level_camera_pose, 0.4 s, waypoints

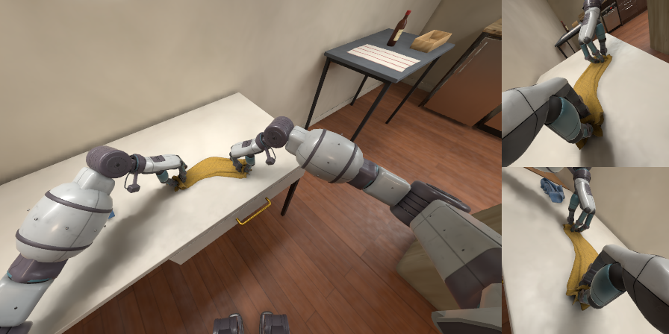R -39 589 443, -6 100 1, -96 -6 28, 5, tips 21 40 154, 29 65 155, 6 68 155. L -293 589 384, 4 100 4, -68 6 -73, 8, tips 21 -39 153, 30 -67 155, 6 -69 154. Base. Camera 748, 0 80 61, 100 0 0
R490647361494600501404494528005t500500500i500500500m500500500 L427647346504600504432506427008t500500500i500500500m500500500 B500500500

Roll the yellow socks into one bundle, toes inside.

R489648361494600501404494528000t501513497i500491497m500494499 L427648347504600504432506427000t501497500i500507499m500507500
